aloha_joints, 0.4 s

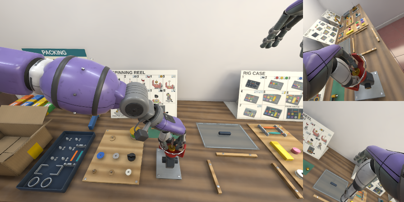R joints 137 58 -65 88 -100 100 -153, 530 -325 458, 0 0 -100, 100 0 0, 96, tips 15 -12 123, 21 106 124, 4 106 125, -13 107 122. L joints 136 28 -116 115 92 -31 10, 427 -50 162, 0 -1 -100, -25 97 -1, 20, tips 15 -30 124, 24 -67 126, 6 -62 125, -10 -43 56. Torso joints 416. Base. Head 3 34. Camera 180 5 515, 82 4 -56, 5 -100 0
[2.375, 0.495, -2.025, 2.002, 1.614, -0.538, 0.171, 0.21, 0.015, -0.030, 0.124, 0.024, -0.067, 0.126, 0.006, -0.062, 0.125, -0.010, -0.043, 0.056, 2.398, 1.009, -1.128, 1.528, -1.739, 1.750, -2.673, 1.00, 0.015, -0.012, 0.123, 0.021, 0.106, 0.124, 0.004, 0.106, 0.125, -0.013, 0.107, 0.122, 0.416, 0.000, 0.000, 0.000, 0.050, 0.600]

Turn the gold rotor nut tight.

[2.374, 0.496, -2.027, 2.004, 1.608, -0.536, 0.176, 0.34, 0.018, -0.021, 0.124, 0.024, -0.070, 0.126, 0.006, -0.068, 0.125, -0.010, -0.041, 0.063, 2.399, 1.008, -1.127, 1.529, -1.739, 1.751, -2.671, 1.00, 0.015, -0.012, 0.123, 0.021, 0.106, 0.124, 0.004, 0.106, 0.125, -0.013, 0.107, 0.122, 0.416, 0.000, 0.000, 0.000, 0.051, 0.602]
